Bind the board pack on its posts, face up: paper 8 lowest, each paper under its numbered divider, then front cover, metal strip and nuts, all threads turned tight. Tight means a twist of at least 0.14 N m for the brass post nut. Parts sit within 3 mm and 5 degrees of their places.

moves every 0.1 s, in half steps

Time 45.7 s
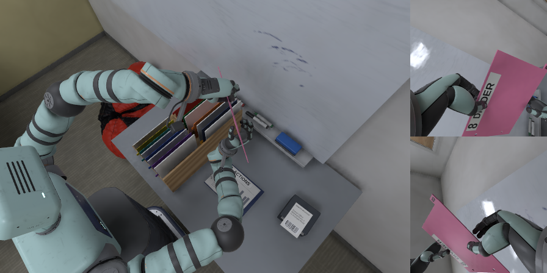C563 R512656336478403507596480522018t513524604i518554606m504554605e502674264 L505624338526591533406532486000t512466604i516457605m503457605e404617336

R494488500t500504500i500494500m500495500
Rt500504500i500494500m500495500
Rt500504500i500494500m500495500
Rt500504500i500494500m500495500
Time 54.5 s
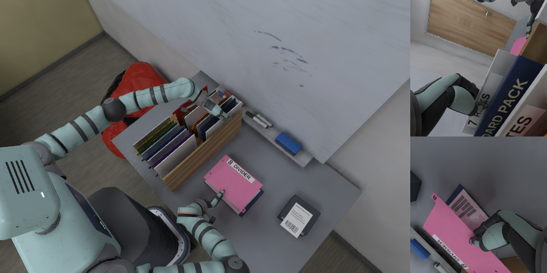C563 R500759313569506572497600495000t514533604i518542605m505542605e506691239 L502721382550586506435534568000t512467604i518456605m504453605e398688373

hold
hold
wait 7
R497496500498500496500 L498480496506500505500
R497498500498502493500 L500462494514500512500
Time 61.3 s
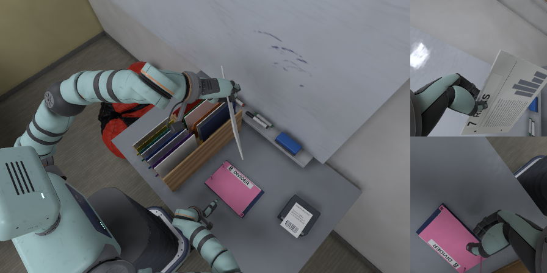C563 R492760302565534568476594475023t513521604i518556606m503557606e508689231 L505624338526591533406532487000t512467604i517456605m503455604e404618337

hold
hold
R500482506508502491500
R504464511516506482500
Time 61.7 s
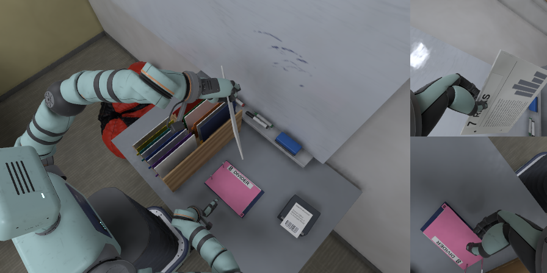C563 R492759302566531568478595478023t513521604i518556606m503557606e507689231 L505624338526591533406532487000t512467604i517456605m503455604e404618337

R507446519524510473500
R512432526532514464500
R513426530533514460500
R515424529533514457500
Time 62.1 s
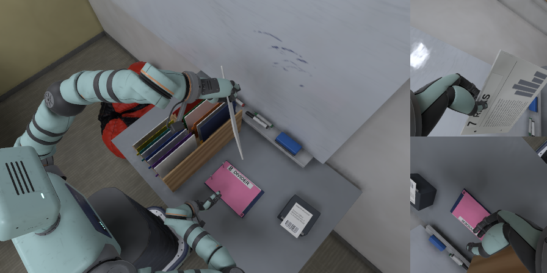C563 R496742308577495564505600502023t513521604i518556606m503557606e506694234 L505624338526591533406532487000t512467604i517456605m503455604e404618337

R516424530533514457500
R515424532531514455500
R516424530530516454500
R516422530528516453500e487520536
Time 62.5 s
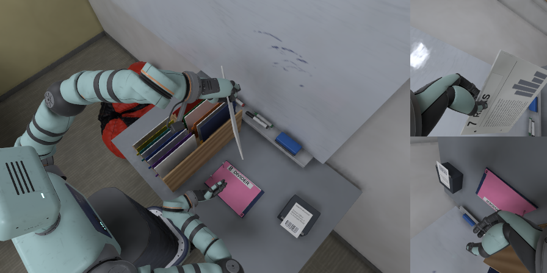C563 R500725315575456549539590521023t513521604i518557606m503557606e503702239 L505624338526591533406532487000t512467604i517456605m503455604e404618337

R518422531527514451500e491508540
R518424531525514450500e493502539
R518422531522514450500e494494540
R521422531519514451500e496484541
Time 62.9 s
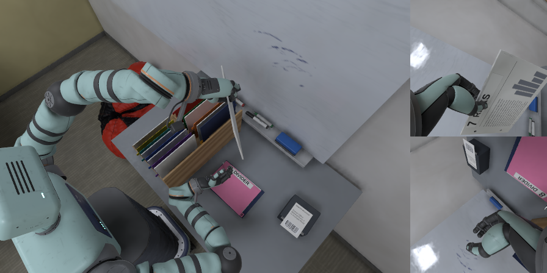C563 R504707321556423531571564529023t513521604i518557606m503557606e502702247 L505624338526591533406532487000t512467604i517456605m503455604e404618337

R521422531519514451500e497478543
R519420530518514449500e497472543
R519422530515514449500e500464543
R522420530514514451500
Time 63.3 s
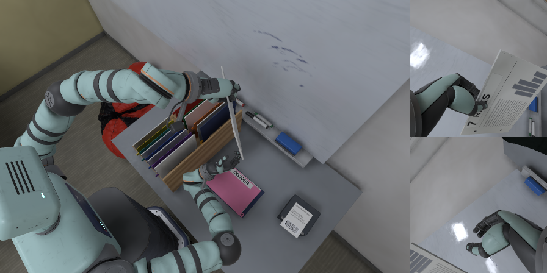C563 R508691327529406517591533527023t513521604i518557606m503557606e501696256 L505624338526591533406532487000t512467604i517456605m503455604e404618337

R522418530512514450500
R522418530509514450500
R519420527507512456500
R513420522506510463500
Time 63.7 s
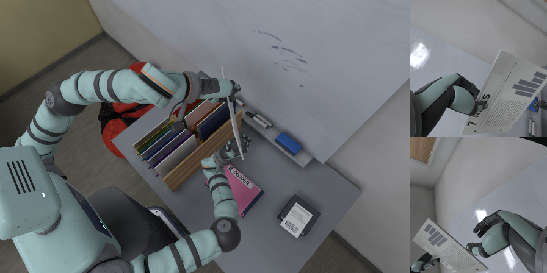C563 R513672334490401507598491517023t513521604i518557606m503557606e501686265 L505624338526591533406532487000t512467604i517456605m503455604e404618337

R502428513503508476500
R493436508501504487500
R489446504e500460506
R490456502t500503500i500496500m500496500e500466506
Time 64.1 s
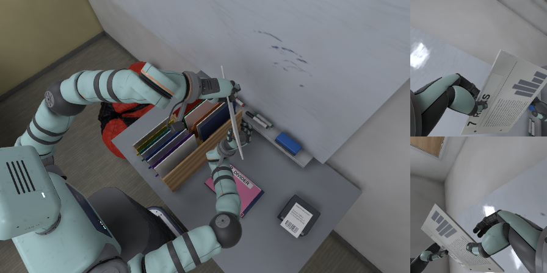C563 R512660335481402506597482514023t513521604i518557606m503557606e501677267 L505624338526591533406532487000t512467604i517456605m503455604e404618337

R490468502t500505500i500494500m500494500 Lt501483493m500504499
R493478502t500505500i500494500m500494500
Rt500505500i500493500m500494500
R496494499t500504500i500493500m500494500
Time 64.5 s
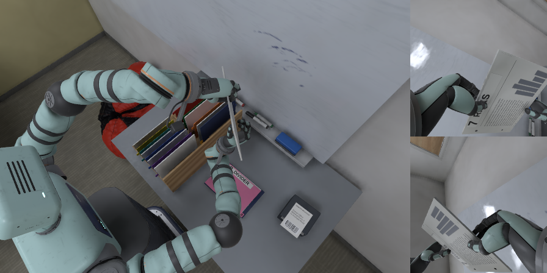C563 R511655336481402506597482514010t513527604i518549606m503550606e501673267 L505624338526591533406532487000t512467604i517456605m503454605e404618337

Rt499504500i500493499m500494499
Rt499504500i500494499m500494499
Rt500504500m500495500
Rt501505499i500497499m500499500
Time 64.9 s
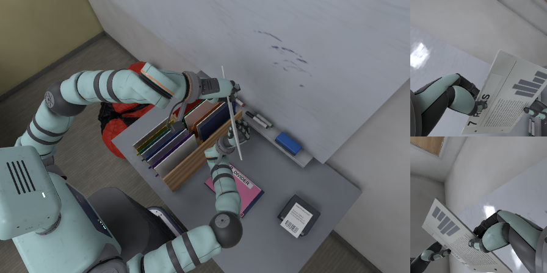C563 R511655336481402506597482514002t513530605i518544606m503544606e501673267 L505624338526591533406532487000t512467604i517456605m503454605e404618337

Rt502517493i499489495m501496497
Rt503527486i498483490m501492494
Rt504529484i497481489m501490494
Rt504529484i497480489m501490494
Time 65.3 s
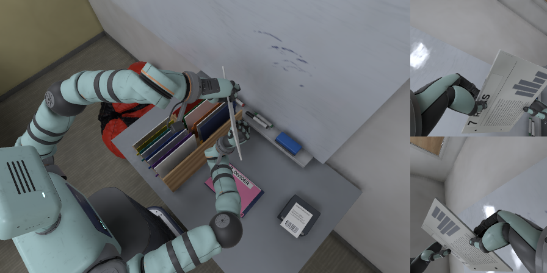C563 R511655336481402506597482514000t513532604i518543605m504544605e501673267 L505624338526591533406532487000t512467604i517456605m503454605e404618337

hold
Rt504528485
R496498499m497490495
R496500499
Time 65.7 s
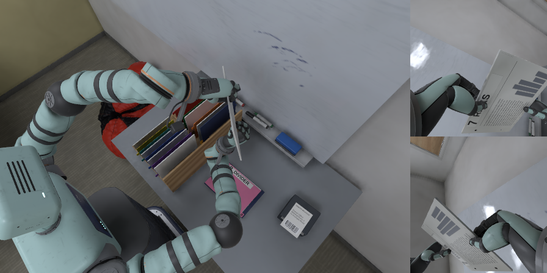C563 R511655336481402506597482514000t513532604i518542605m503543605e501673267 L505624338526591533406532487000t512467604i517456605m503454605e404618337

hold
hold
hold
Lt501491497i500505499m500503499
Lt500499500i500501500m500501500
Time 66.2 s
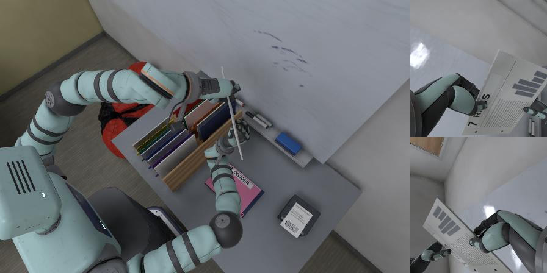C563 R511655336481402506597482514000t512532604i518542605m501543604e501673267 L505624338526591533406532487000t512467604i517456605m503454605e404618337

Lt500501500i500499500m500499500
Lt500501500i500498500m500498500
Lt500501499i500498499m500497499
Lt500502500i500497500m500497500
Lt500505500i500495500m500495500
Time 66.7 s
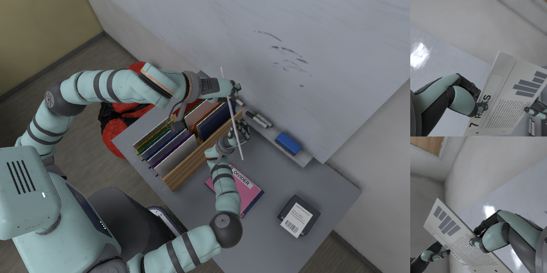C563 R511656336481402506597482514000t513532604i518542605m501543604e501673267 L505624338526591533406532487005t512470604i517453605m503451605e404618337

Li501495500
Lt501503500i501496500
hold
L493490496
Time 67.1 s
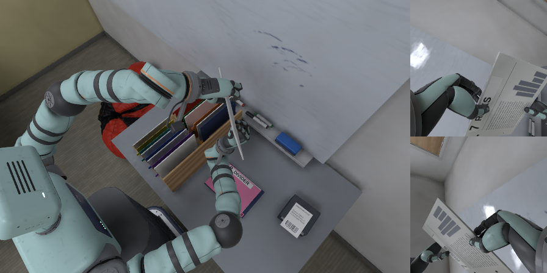C563 R511656336481402506597482514000t513532604i518542605m501543604e501673267 L505624338526591533406532487014t512474604i517448605m503448605e404618337

L488474492
R493506496499498507500 L479468487500502500500
R489524491497496516500 L468472485500506500500
R485548484493492529500 L454502495501514498500e454478550
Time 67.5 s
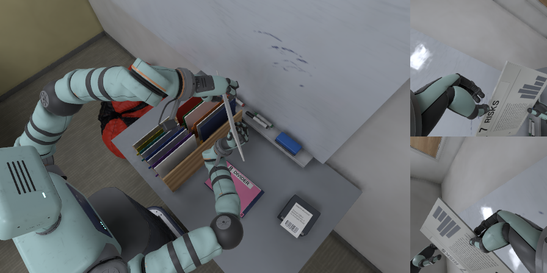C563 R511659335487401507598488516000t513532604i518543605m501543604e502675266 L502619335527591533406532489014t513474604i518447605m503447605e402615336

R479574479489488543500 L440550511503522500500
R477590475485486551500 L429586520503528500500
R478594473484486552500e503554466 L426600523503532500500
R480594472484486552500e502548467 L428606522503532500500
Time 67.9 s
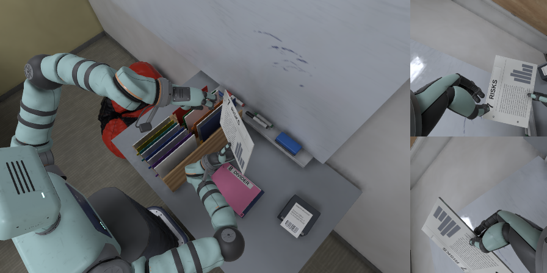C563 R508678330523404519593527525000t513532604i518543605m501543604e503687258 L488635339535589530406534509014t513474604i518447605m503447605e385615358

R481594470482486551500e501544466 L430606519502532501500
R481596470478484550500e500536463 L432608517502532501500
R481596470476484548500e502526464 L432608517503530500500
R482598469473486549500e503516466 L430608519503530500500
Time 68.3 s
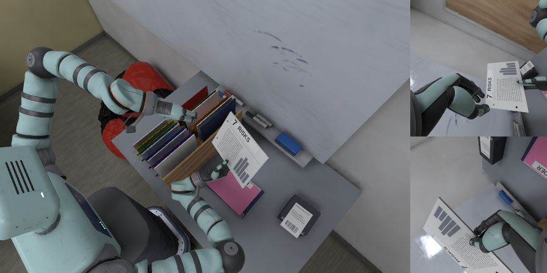C563 R505698325550421535575560527000t513532604i518543605m501543604e504695250 L476656342541588524410534528014t513474604i518447605m503447605e371627376

R484598470470486546500e505506467 L432608520502530501500
R484598470469486545500e507494471 L435610520503530500500
R484602470466486545500e510486477 L436612518501530498500
R488600471465486543500t503529485i498479489e510480479 L436610518501530498500
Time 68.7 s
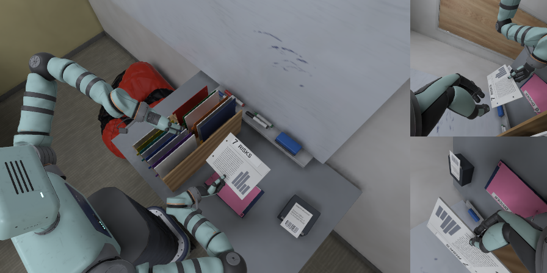C563 R502726318569459559542590514000t513532604i518543605m501542604e505695243 L460683347547587515421534551014t513474604i518447605m503447605e357643387

R490600472464486541500e509476487 L437608517501530498500
R490592475470488532500e504484495 L444602515503526500500
R493580483479492521500e500500503 L455594511503520500500
R497560492488496514500 L472576505500512500500
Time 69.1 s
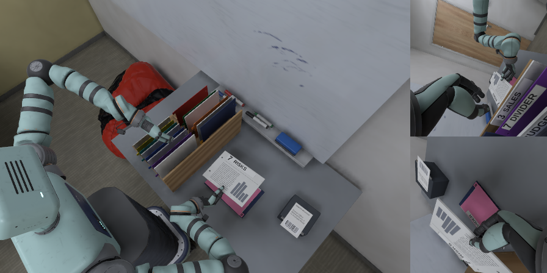C563 R500748313570490571518598496000t512532604i517542605m501542604e506693241 L448706351551586507433534566014t513474604i518447605m503447605e347653390

R498540496495498506500 L487550499500506500500
R498520499 L495526496
L498508496
hold
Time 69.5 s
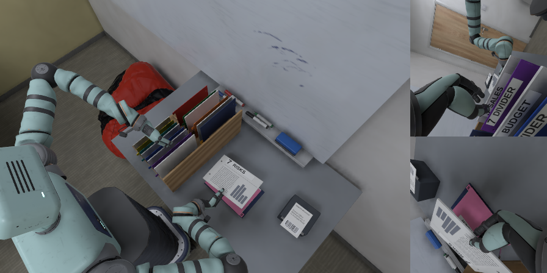C563 R500754313569494572515599493000t512531604i517542605m501542604e505695241 L447714351551586505435535568014t513474604i518447605m503447605e347657390

hold
hold
R500498497
hold
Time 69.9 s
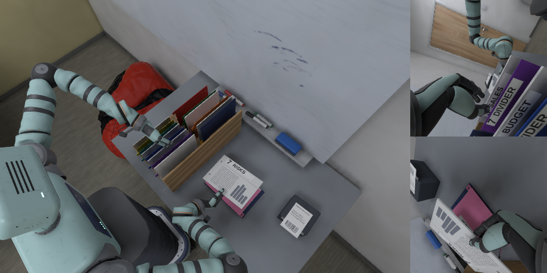C563 R500754313569494572515599493000t512531604i517542605m501542604e505695241 L447713351551586505435534568014t513474604i518447605m503447605e347657390

L501498496
L502498494
hold
hold
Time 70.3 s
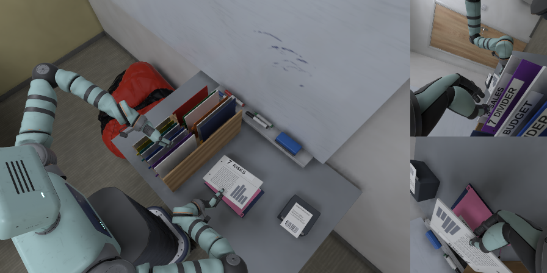C563 R500754313569494572515599493000t512531604i517542605m501542604e505695241 L447713351551586505435534568014t513474604i518447605m503447605e347657391

R498500499503502500500 L500512494
R500506500506502500500 L502526494
R500512500507504501500 L504530493
R498514499509506502500 L505532491
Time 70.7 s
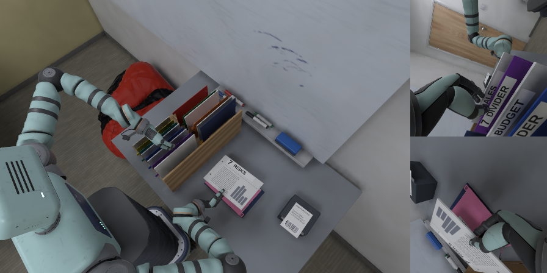C563 R500757313571492570514599497000t512531604i517542605m501542604e505697241 L448719350551586505435534568014t513474604i518447605m503447605e348663392

R500512497507504501500 L505530491
R500506497506502500500 L502524494
R498502499 L500520494
Rt502530484i498479488 L498516496
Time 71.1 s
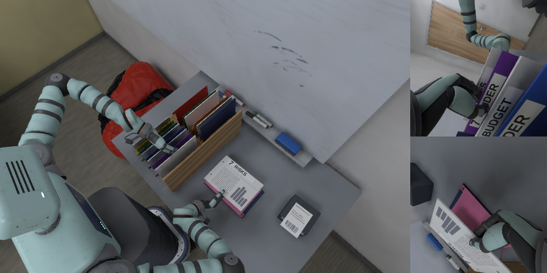C563 R500759313572490568514599500000t512531604i517542605m501542604e504700241 L449725349551586505435534568014t513474604i518447605m503448605e349671392

L498508496
Lm501499500
L500498497
Lt500497500i500502500m500502500
Lt500495500i500504500m500504500
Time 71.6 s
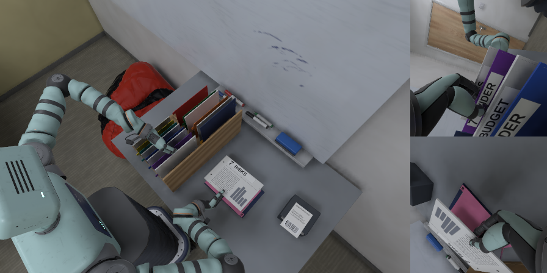C563 R500759313572490568514599500000t512531604i518542605m501542604e504700241 L449726349551586505435535567013t513474604i518448605m504448605e349673392

hold
Lt500496500i500504500m500504500
Lt500496500i500504500m500504500
Lt500496500i500504500m500504500
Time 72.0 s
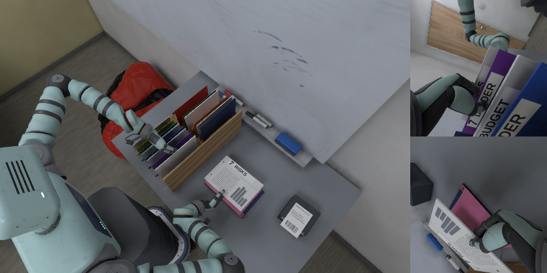C563 R500759313572490568514599500000t512531604i518542605m501542604e504700241 L449726349551586505435534568004t513469604i518452605m503453605e349673392

Lt500499500i500504500
Lt500501500i500505500m500499500
Lt500495498i500502499m500502499
Lt501488496i499505497m500504498
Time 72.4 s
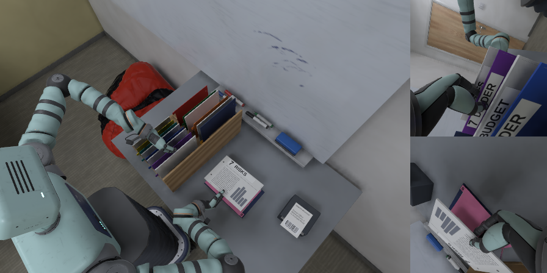C563 R500759313572490568514599500000t512531604i518542605m501542604e504700241 L449726349551586505435534568001t513469605i518456606m503453606e349673392

Lt502482493i499508495m500506497
Lt502483493i499509496m500506497
Lm501507497
hold
Li500509496
hold
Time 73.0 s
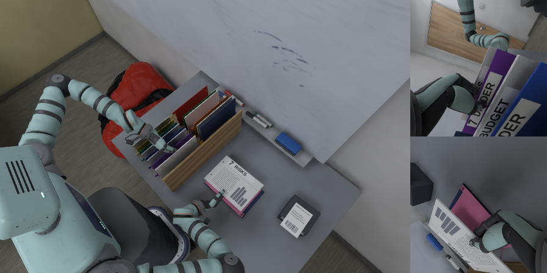C563 R500759313572490568514599500000t512531604i518542605m501542604e504700241 L449726349551586505435534568000t512465604i518456605m504454605e349673392

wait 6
R500496497
hold
R501496498
hold
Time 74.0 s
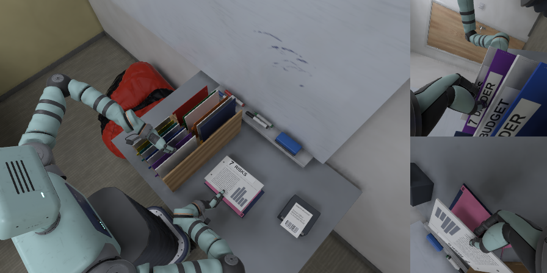C563 R500759313572490568514599500000t512531604i518542605m501542604e504700241 L449726349551586505435534568000t512465604i518456605m504454605e349673392

hold
R497496497503500500500 L498482496508500507500
R497498497504500501500 L501464496514500515500
R497498497503498503500 L504440493521500521500
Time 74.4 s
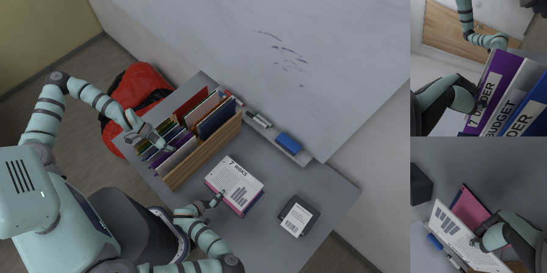C563 R500759313572489568513599501000t512531604i518542605m501542604e504700241 L449723349546588510433527569000t513465604i518456605m504455605e352667392

R497498497502498504500 L504420493527500527500t503485494m500507496
R498502499 L501402493526500525500
R498506499 L501390493520500520500
R498504499 L498386496511500509500
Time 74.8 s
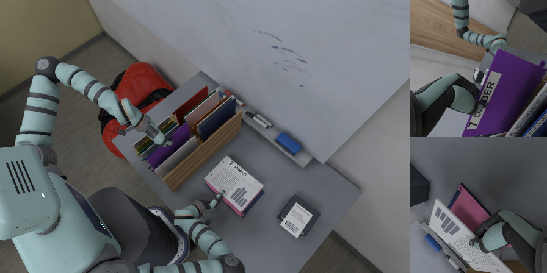C563 R500760313572490569511599502000t512531604i518542605m501542604e504700240 L449706349532591525431504572000t514466604i518456605m504456604e358645387

R498500499 L497390497503500503500
R497500500 L498412499
R499500502 L498438499
R499500502 L498466499
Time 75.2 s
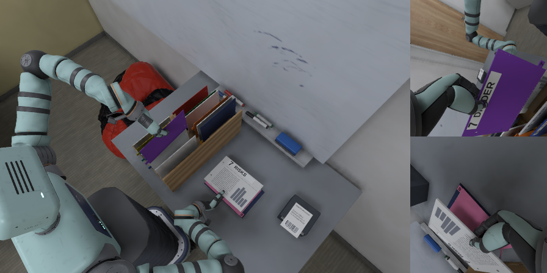C563 R500761313572490569512599502000t512531604i518542605m501542604e504700241 L449685349529591528431500572000t514466604i518456605m504456604e355637384

R497498500
R497498497 L498496499
R498500496i498478487
R501500496501500498500 Lt501485494m500504498
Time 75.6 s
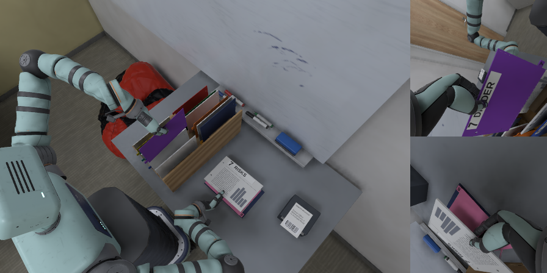C563 R500761313572490569511599502000t512531604i518542605m501542604e503701241 L449682349529592528431500572000t514466604i518456605m504456604e355636384

hold
R500498500
R500500503
R499500502
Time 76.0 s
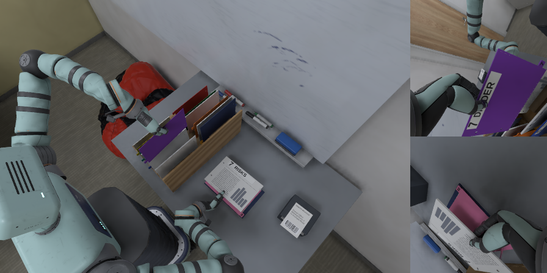C563 R500762313572490569512599502000t512531604i517542605m501542604e503701241 L449682349529592528431500572000t514466604i518456605m504456604e355636384

R497498497
hold
hold
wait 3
L497498500
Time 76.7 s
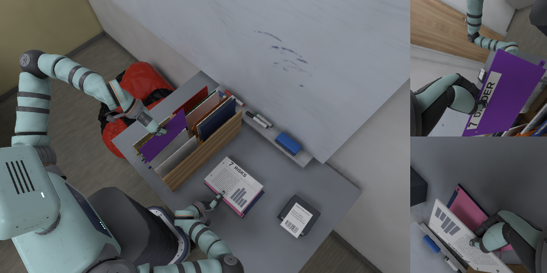C563 R500762313572490569512599502000t512531604i517542605m501542604e503701241 L449683349529592528431500572000t514466604i518456605m504456604e355636384

hold
hold
hold
R498502499 L514476496497492497500
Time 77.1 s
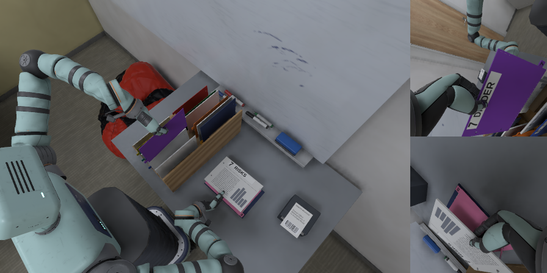C563 R500762313572490569512599502000t512531604i517542605m501542604e503701241 L449683349529592528431500572000t514466604i518456605m504456604e355636384

R500508500 L533454492494484495500
R500508500500498500500 L553430488491476492500e540462476
L568412483488470489500e549450466
R498500496 L575404481486464488500
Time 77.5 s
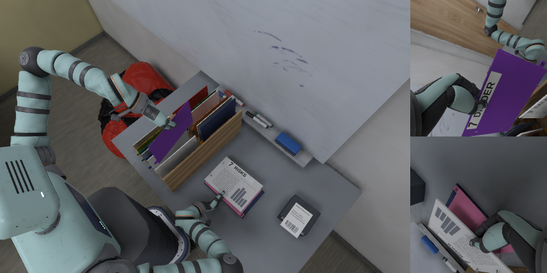C563 R500764313571490569512599502000t512531604i517542605m501542604e503702241 L461669347529592526419509559000t514466604i518456605m504456604e363628379

R498502496496500502500 L578402481486462485500
R496510499473496503500 L581404483489462482500
R494516500451494505500 L583406485490462481500t500484493
R497514500450498515500e507460541 L584406483490460481500
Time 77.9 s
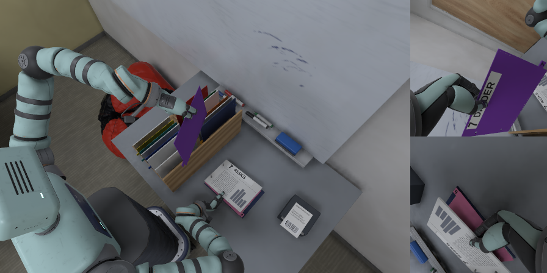C563 R500767313570505571510598483000t512531604i517542605m502542604e503699245 L479648343531591526408523532000t513466604i518456605m504456604e376618367

R499508502458506527500e508454536 L585410482492458479500
R499502502464510535500e508452528 L585412479493458478500
R499498502469510539500 L584416477494460476500
R500498503474510541500 L568434483497468479500
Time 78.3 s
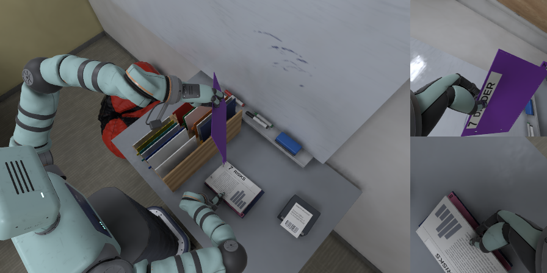C563 R500770313567541561485589457000t512532604i517543606m502542604e505689250 L498630339536588530407537501000t513466604i518456605m504456604e391612348

R502498501480508541500t501523489i499481490m502493496 L547454488500476484500
R502496504485504535500t500508497i500493497m501498499 L522474496501486490500
R502494504491502529500t500499500i500499500m500500499 L504490501
R499494502496502526500t500498500i500500499m500500499
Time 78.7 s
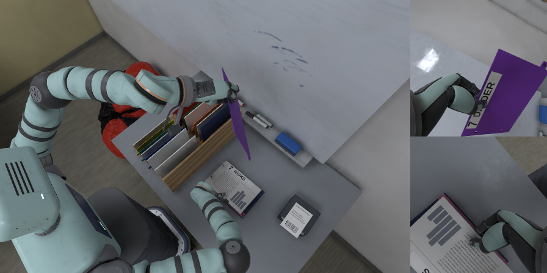C563 R500771313555564553461576449001t512531604i518546606m501544605e506683250 L506624337538586534410543490000t513466604i518456605m504456604e398612339

R497494497500502521500t500498500i499500499m500501499
R491496489501500511500t500498500i500500499m500501499
R485500484504500501500t500495500i500506500m500506499
R480500477508500494500t501495500i500508499m501508499
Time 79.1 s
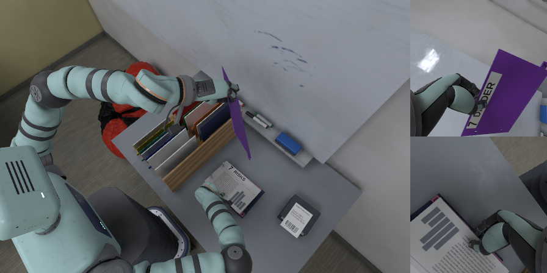C563 R498771311549568554454573450008t512527604i517547605m501547605e507683246 L506624338538586534411544490000t513466604i518456605m504456604e398612339

R476496473511500488500t501497500i500505500m502506500
R479486476513500485500t501495500i500506500m502507501
R484476478516500485500t500497500
R487466475523500480500t500498500
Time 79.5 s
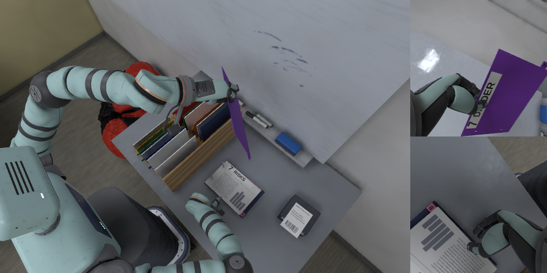C563 R495769307555559559460581457019t513523604i517554605m503555605e508684240 L506624337538586534411544490000t513466604i518456605m504456604e398612339

R487462470527500476500m501501500
R486464474524500479500
R487470481519500482500
R492482491
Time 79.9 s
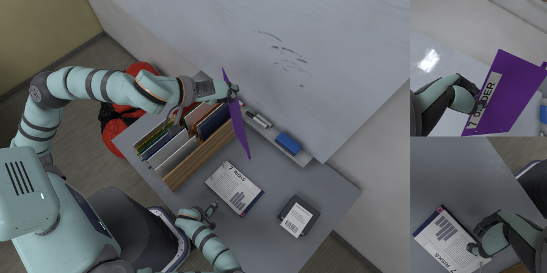C563 R492761301563536569476593473022t513522604i517556605m504556605e508686231 L506624337538586534411544490000t513466604i518456605m504456604e398612339

R497492497503500497500 L496498502
hold
hold
hold
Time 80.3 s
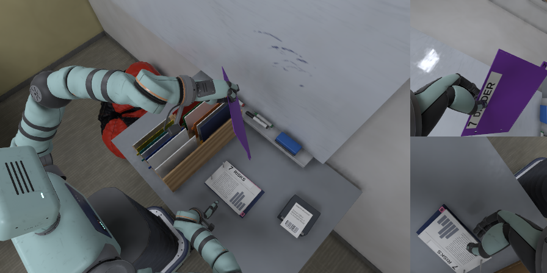C563 R492760300564535569477594475022t513522604i517556605m504556605e508686231 L506624338538586534411544490000t513466604i518456605m504456604e398612339

hold
hold
R496496502 L493496499
hold
